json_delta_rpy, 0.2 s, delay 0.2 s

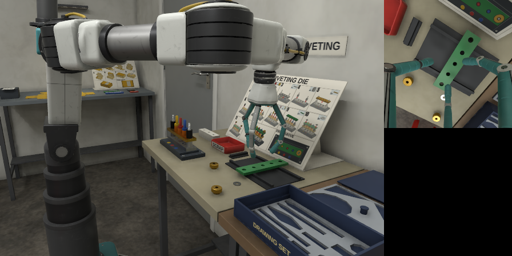R 541 -294 68, 2 6 -100, 5 -100 -5, 68, tips 0 -40 199, 35 20 199, -35 20 199. Base. Camera 28 -931 356, 40 88 -27, 91 -42 0

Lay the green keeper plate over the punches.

{"arm": {"position": {"x": 0.1, "y": -0.6, "z": -1.6}}}
